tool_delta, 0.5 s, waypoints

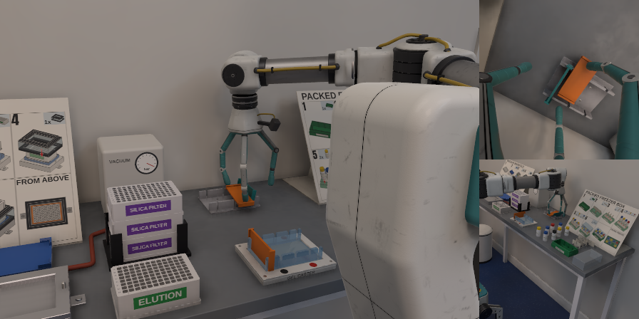R 34 373 946, 7 100 3, -91 8 -40, 113, tips 0 -63 199, 55 31 200, -55 31 199. Camera 413, 1 30 95, 100 -4 0

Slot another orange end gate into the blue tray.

R512499500500500500501t500500500i500500500m500500500
